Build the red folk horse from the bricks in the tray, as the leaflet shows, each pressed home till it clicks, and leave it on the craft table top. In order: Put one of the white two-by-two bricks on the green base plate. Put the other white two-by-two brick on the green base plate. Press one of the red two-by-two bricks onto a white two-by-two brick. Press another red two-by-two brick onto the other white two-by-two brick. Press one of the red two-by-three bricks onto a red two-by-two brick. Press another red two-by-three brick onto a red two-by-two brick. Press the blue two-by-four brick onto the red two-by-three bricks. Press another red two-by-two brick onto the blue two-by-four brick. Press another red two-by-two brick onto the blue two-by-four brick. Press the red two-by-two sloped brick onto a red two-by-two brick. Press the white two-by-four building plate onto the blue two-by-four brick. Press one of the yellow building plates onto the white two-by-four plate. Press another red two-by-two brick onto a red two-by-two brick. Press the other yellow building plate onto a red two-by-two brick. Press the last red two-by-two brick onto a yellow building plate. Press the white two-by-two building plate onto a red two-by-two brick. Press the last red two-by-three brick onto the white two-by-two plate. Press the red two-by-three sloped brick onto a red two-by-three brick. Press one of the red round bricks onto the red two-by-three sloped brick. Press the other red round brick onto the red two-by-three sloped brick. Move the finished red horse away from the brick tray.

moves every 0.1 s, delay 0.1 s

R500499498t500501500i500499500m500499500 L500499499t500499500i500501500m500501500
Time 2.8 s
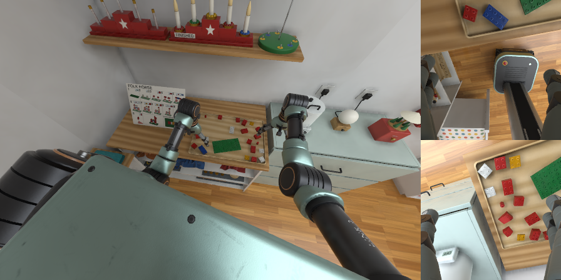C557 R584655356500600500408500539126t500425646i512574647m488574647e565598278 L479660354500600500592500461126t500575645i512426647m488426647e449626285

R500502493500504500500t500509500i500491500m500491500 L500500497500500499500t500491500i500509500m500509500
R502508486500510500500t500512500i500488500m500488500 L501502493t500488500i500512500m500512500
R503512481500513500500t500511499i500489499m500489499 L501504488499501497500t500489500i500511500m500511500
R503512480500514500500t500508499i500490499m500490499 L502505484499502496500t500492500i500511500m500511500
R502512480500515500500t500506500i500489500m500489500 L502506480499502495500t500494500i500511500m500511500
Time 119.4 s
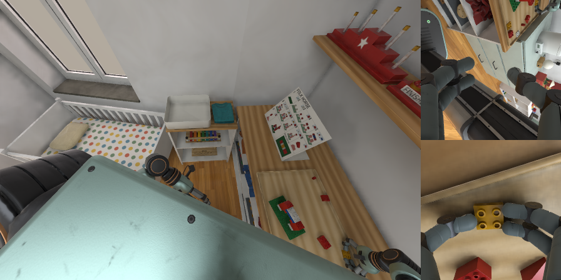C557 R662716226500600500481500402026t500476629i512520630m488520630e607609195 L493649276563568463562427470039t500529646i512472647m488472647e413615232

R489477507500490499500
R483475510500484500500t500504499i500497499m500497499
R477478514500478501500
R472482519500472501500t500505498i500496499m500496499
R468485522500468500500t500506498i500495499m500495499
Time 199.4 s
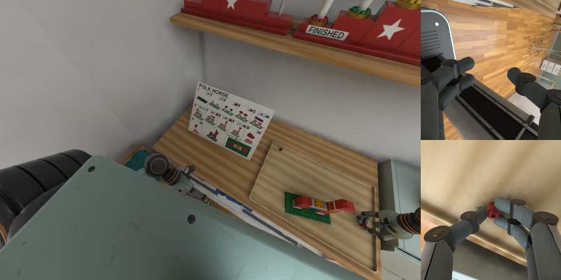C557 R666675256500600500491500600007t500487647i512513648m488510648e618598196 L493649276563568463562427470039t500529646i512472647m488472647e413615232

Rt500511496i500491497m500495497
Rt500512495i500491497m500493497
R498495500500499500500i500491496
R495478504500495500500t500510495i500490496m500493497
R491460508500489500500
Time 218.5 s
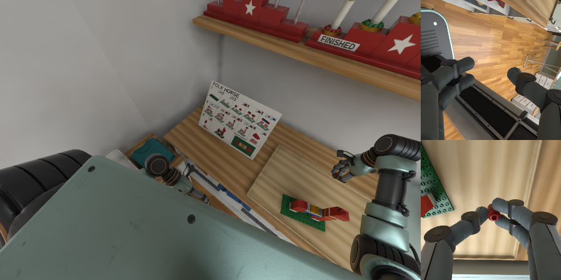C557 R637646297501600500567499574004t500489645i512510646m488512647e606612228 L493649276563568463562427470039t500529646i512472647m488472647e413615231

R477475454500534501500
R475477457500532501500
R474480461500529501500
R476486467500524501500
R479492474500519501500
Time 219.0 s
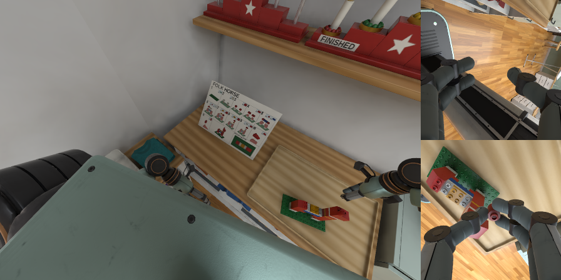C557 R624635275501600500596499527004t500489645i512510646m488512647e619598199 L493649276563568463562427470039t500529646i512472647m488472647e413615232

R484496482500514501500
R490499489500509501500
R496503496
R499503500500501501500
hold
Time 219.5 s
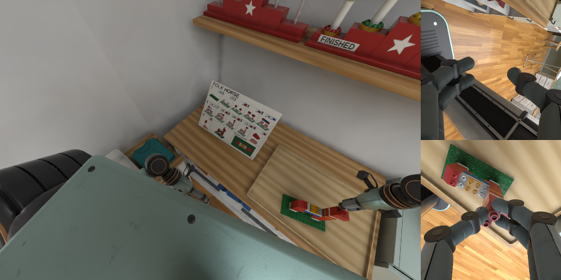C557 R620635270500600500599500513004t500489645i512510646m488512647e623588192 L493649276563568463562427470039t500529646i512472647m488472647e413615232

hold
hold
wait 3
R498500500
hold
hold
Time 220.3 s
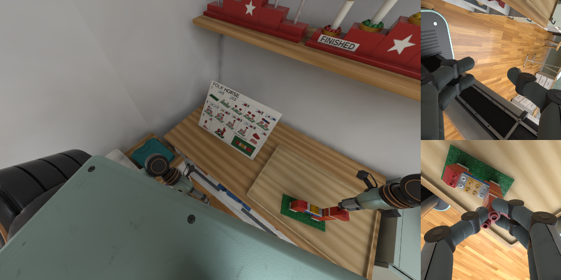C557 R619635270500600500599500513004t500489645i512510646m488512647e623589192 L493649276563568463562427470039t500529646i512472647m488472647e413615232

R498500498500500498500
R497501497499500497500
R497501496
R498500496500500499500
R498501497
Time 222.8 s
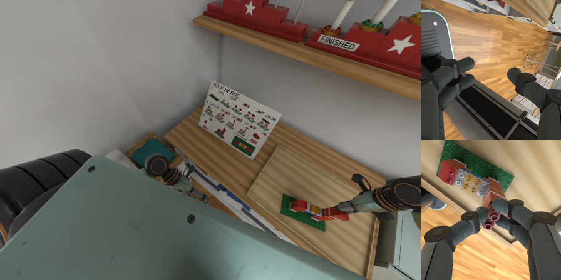C557 R619639268504600498599497513004t500489645i512509646m488512647e621593191 L493649276563568463562427470039t500529646i512472647m488472647e413615232

hold
hold
R500501499500500500500t500504498i500497499m500495498
R500500499t500499500i500499500m500499500
Rt500499500i500502500m500502500
R499500499t500498500i500503500m500503500
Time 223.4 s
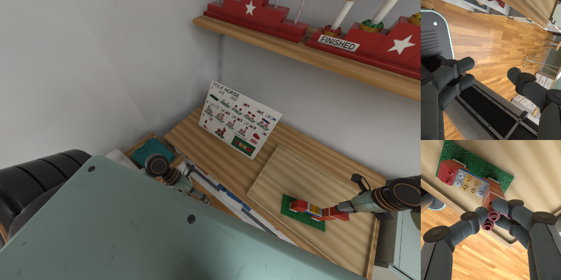C557 R619638268504600498599496513006t500488646i512510646m488513647e621592191 L493649276563568463562427470039t500529646i512472647m488472647e413615232

Rt500497500i500504500m500504500
R499498500t500491500i500509501m500508500
R499490500t500484500i500520501m500516500
R499482499t500478500i500525500m500522500
R499482499t500482500i500519500m500517500
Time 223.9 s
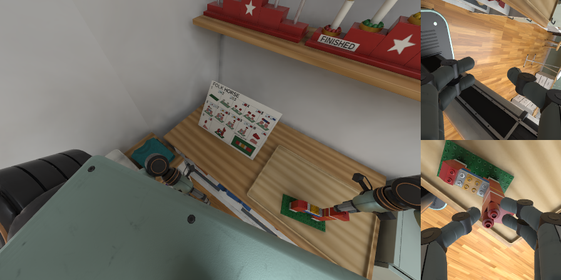C557 R619635268504600498599497513040t500472646i512528647m488528647e623588191 L493649276563568463562427470039t500529646i512472647m488472647e413615232

R499487500
R499493500
Ri500501500
hold
hold
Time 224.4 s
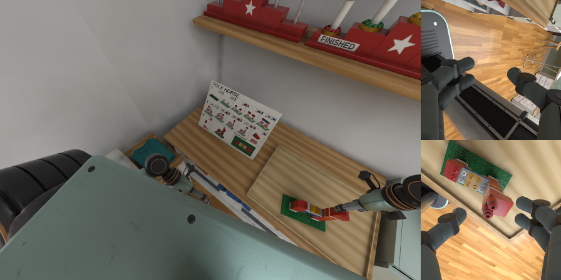C557 R619632268504600498599497513060t500461646i512538647m488538647e625585191 L493649276563568463562427470039t500529646i512472647m488472647e413615232

B497500504
B487498514
B473496530
B460494545
B450493556
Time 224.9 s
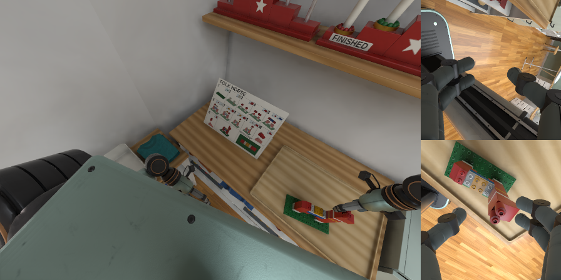C557 R618632267503600498599497513060t500461646i512538647m488538647e624584189 L492649275563568462562427471039t500529646i512472647m488472647e412615229

B443492564
B440491568
B441490567
B445491563
B453492555
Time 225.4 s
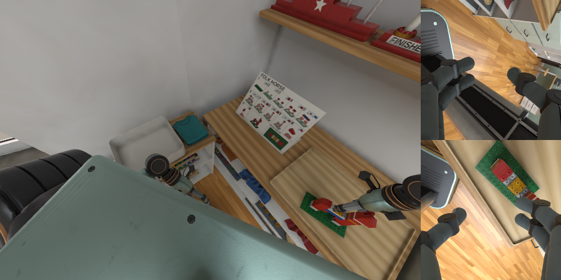C557 R619631268504600498599496513060t500461646i512538647m488538647e626585192 L493649276563568463561427470039t500529646i512472647m488472647e414615232

B463494543
B475497529
B489499514
hold
hold
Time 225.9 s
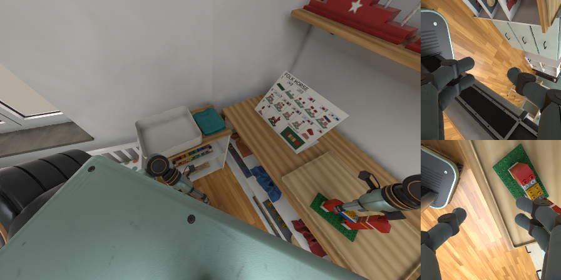C557 R619631269504600498599496513060t500461646i512538647m488538647e626586193 L493649277563568463561427470039t500529646i512472647m488472647e414616233

hold
hold
hold
hold
hold
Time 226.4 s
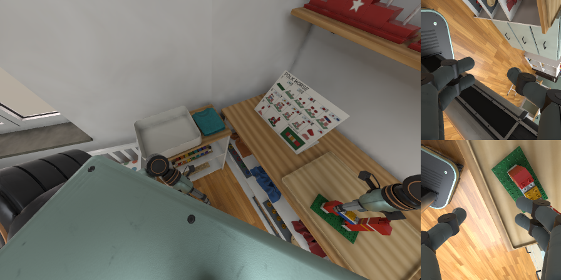C557 R619632268504600498599497513060t500461646i512538647m488538647e625585192 L493649276563568463562427470039t500529646i512472647m488472647e413615232

hold
R516517500500489501500
R531535498501477501500
R538542497501472502500
R537540498501473502500
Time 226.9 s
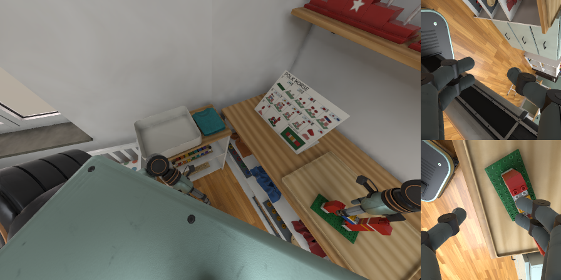C557 R630644268502600499592499539060t500461646i512538647m488538647e624585189 L493649276563568463562427470039t500529646i512472647m488472647e413615232

R533536498500476501500
R526528499500480500500
R519521500500485500500
R512514500500490500500
R506507499
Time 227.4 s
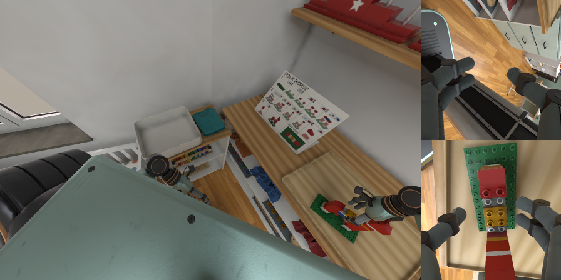C557 R643659267499600499574501567060t500461646i512538647m488538647e619596192 L493649276563568463562427470039t500529646i512472647m488472647e413615232

R501501499500498499500
hold
hold
hold
hold
R501504498501500500500t500509500i500492500m500492500
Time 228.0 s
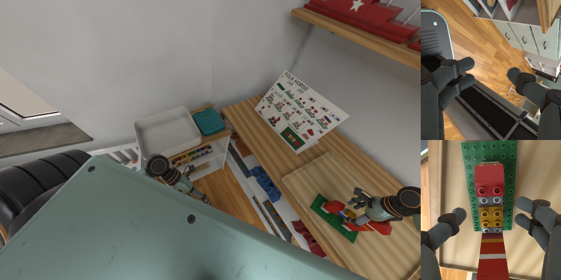C557 R644659267500600499573500569060t500461646i512538647m488538647e618596192 L493649276563568463562427470039t500529646i512472647m488472647e413615232

R502510496501501500500t500512500i500488500m500488500
R502514496t500512500i500488500m500488500
R500513498t500513500i500488500m500488500
R499509500t500503500i500498500m500498500
R499504500t500507498i500495499m500494499
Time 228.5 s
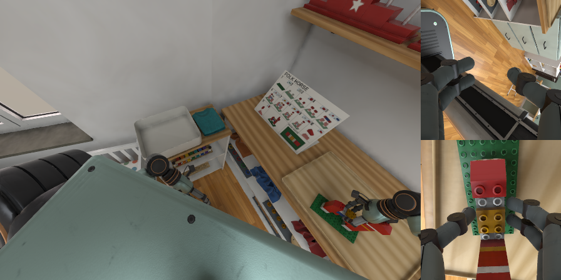C557 R645665266500600500573500568030t500476646i512524647m488524647e616599192 L493649276563568463562427470039t500529646i512472647m488472647e413615232

R499501499t500514495i500489497m500489497
Rt500521491i500483494m500483494
Rt500520492
Rt500520492i500483495m500483495
Ri500484495
Rm500484495
R499499500
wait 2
R496489506
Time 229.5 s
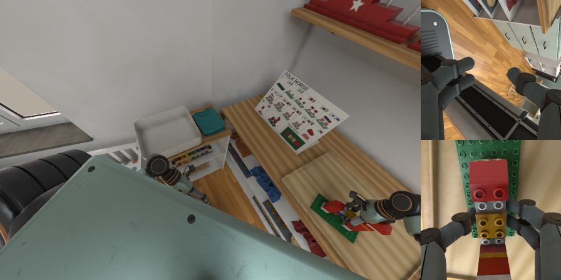C557 R645666266500600500573500568026t500479645i512522646m488522646e616599192 L493649276563568463562427470039t500529646i512472647m488472647e413615232

R492479513
R487479520
R483485526
R479491534
R476496540
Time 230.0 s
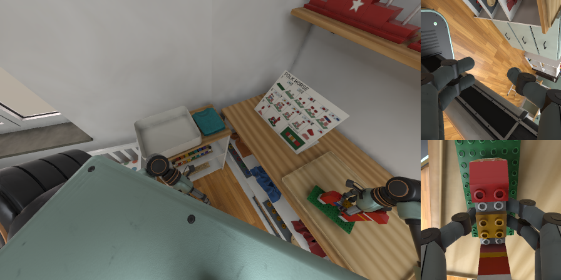C557 R637659278500600500573500568026t500479645i512522646m488522646e611608204 L493649276563568463562427470039t500529646i512472647m488472647e413615232

R474499542
R473499543
R474498543
R475498542
R475499541
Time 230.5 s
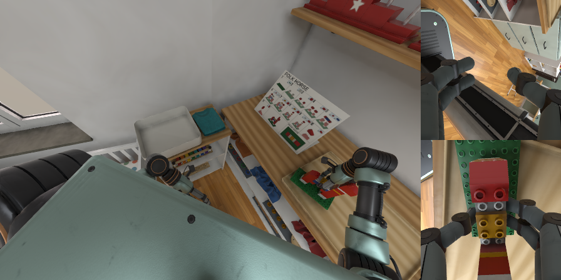C557 R624659302500600500573500568026t500479645i512522646m488522646e593620231 L493649276563568463562427470039t500529646i512472647m488472647e413615231

R474499540
R475499540
R475499542
R474499542
R474499541
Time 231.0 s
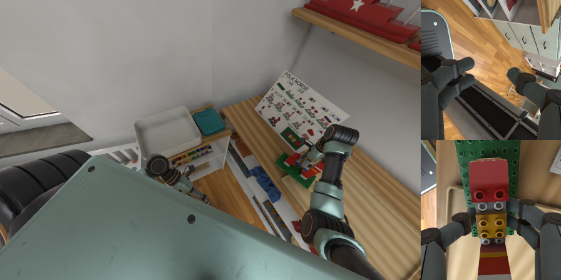C557 R610659325500600500573500568026t500479645i512522646m488522646e578617254 L493649276563568463562427470039t500529646i512472647m488472647e413615231

R475499541
R476499541
R479502535
R482506529
R486509521
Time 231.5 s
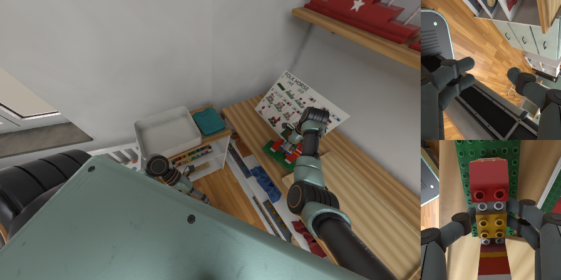C557 R598661345500600500573500568026t500479645i512522646m488522646e572606270 L493649276563568463562427470039t500529646i512472647m488472647e413615231

R491508514
R496508506
R499507501
R500504499
hold
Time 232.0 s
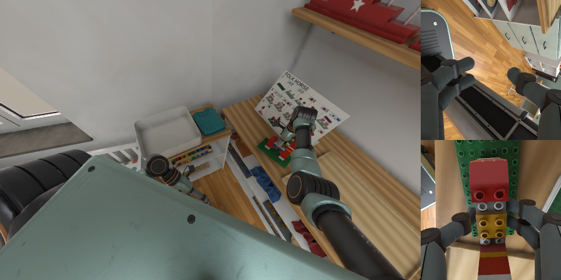C557 R596666350500600500573500568026t500479645i512522646m488522646e571603274 L493649276563568463562427470039t500529646i512472647m488472647e413615231

hold
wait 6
R500500498
R500501498
R500501499m500483494
R500501499
